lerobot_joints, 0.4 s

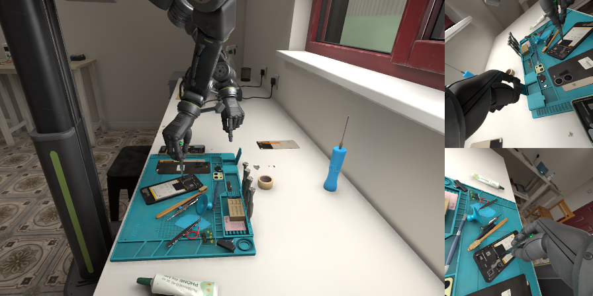R joints 65 34 -135 99 -103 69 37, 246 -261 847, 1 -1 -100, -78 -63 0, 1, tips 11 32 104, 20 47 106, 5 45 105, -8 34 52, -18 34 47. L joints 59 -2 -120 53 114 -18 -44, 421 -119 842, -6 0 -100, -13 99 1, 0, tips 28 -65 79, 24 -89 104, 5 -33 54, -8 -32 49, -18 -31 46. Torso joints 924. Base. Camera 189 -866 1180, 25 86 -45, 96 -26 2
{"right_j1.pos": 65.4, "right_j2.pos": 34.3, "right_j3.pos": -135.2, "right_j4.pos": 99.0, "right_j5.pos": -103.0, "right_j6.pos": 68.8, "right_j7.pos": 37.0, "right_grip.pos": 2, "right_thumb_x.pos": 11.2, "right_thumb_y.pos": 32.3, "right_thumb_z.pos": 104.5, "right_index_x.pos": 20.4, "right_index_y.pos": 47.0, "right_index_z.pos": 105.6, "right_middle_x.pos": 4.7, "right_middle_y.pos": 45.4, "right_middle_z.pos": 105.0, "right_ring_x.pos": -7.9, "right_ring_y.pos": 33.8, "right_ring_z.pos": 52.1, "right_little_x.pos": -18.2, "right_little_y.pos": 33.6, "right_little_z.pos": 46.9, "left_j1.pos": 58.5, "left_j2.pos": -2.3, "left_j3.pos": -120.3, "left_j4.pos": 53.1, "left_j5.pos": 113.5, "left_j6.pos": -18.1, "left_j7.pos": -44.5, "left_grip.pos": 0, "left_thumb_x.pos": 27.7, "left_thumb_y.pos": -65.2, "left_thumb_z.pos": 79.1, "left_index_x.pos": 23.6, "left_index_y.pos": -89.1, "left_index_z.pos": 104.2, "left_middle_x.pos": 4.6, "left_middle_y.pos": -33.4, "left_middle_z.pos": 53.7, "left_ring_x.pos": -7.9, "left_ring_y.pos": -31.7, "left_ring_z.pos": 49.4, "left_little_x.pos": -18.2, "left_little_y.pos": -31.3, "left_little_z.pos": 46.2, "t1.pos": 924.0, "forward.pos": 0.0, "left.pos": 0.0, "turn_left.pos": 0.0}

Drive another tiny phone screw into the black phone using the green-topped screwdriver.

{"right_j1.pos": 65.0, "right_j2.pos": 34.2, "right_j3.pos": -135.2, "right_j4.pos": 98.4, "right_j5.pos": -103.1, "right_j6.pos": 68.6, "right_j7.pos": 36.7, "right_grip.pos": 0, "right_thumb_x.pos": 12.0, "right_thumb_y.pos": 36.2, "right_thumb_z.pos": 103.5, "right_index_x.pos": 19.5, "right_index_y.pos": 43.7, "right_index_z.pos": 104.7, "right_middle_x.pos": 4.8, "right_middle_y.pos": 44.1, "right_middle_z.pos": 104.5, "right_ring_x.pos": -7.9, "right_ring_y.pos": 33.9, "right_ring_z.pos": 52.0, "right_little_x.pos": -18.0, "right_little_y.pos": 33.7, "right_little_z.pos": 46.8, "left_j1.pos": 58.5, "left_j2.pos": -2.3, "left_j3.pos": -120.3, "left_j4.pos": 53.1, "left_j5.pos": 113.5, "left_j6.pos": -18.1, "left_j7.pos": -44.5, "left_grip.pos": 0, "left_thumb_x.pos": 27.7, "left_thumb_y.pos": -65.3, "left_thumb_z.pos": 78.9, "left_index_x.pos": 24.0, "left_index_y.pos": -92.3, "left_index_z.pos": 102.3, "left_middle_x.pos": 4.6, "left_middle_y.pos": -33.4, "left_middle_z.pos": 53.6, "left_ring_x.pos": -7.9, "left_ring_y.pos": -31.8, "left_ring_z.pos": 49.3, "left_little_x.pos": -18.1, "left_little_y.pos": -31.3, "left_little_z.pos": 46.1, "t1.pos": 924.0, "forward.pos": 0.0, "left.pos": 0.0, "turn_left.pos": 0.0}
